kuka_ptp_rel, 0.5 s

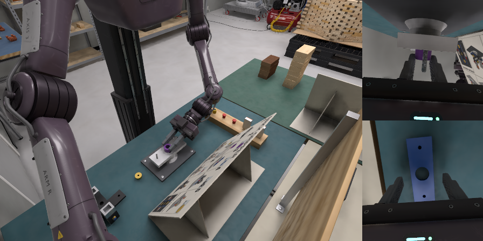R joints 27 39 -21 38 -48 -47 -45, 471 -530 850, -1 -21 -98, -100 4 0, 75. L joints 0 11 -42 65 -53 6 -22, 237 -132 875, -10 -94 -34, 99 -11 0, 27. Torso joints 945. Base. Camera 578 -476 1455, -46 57 -68, 79 61 -2

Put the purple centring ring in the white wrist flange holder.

L: PTP_REL {A1 1.12, A2 -0.86, A3 -0.72, A4 -3.41, A5 0.24, A6 1.50, A7 -1.42}
L: GRIP(0.4)
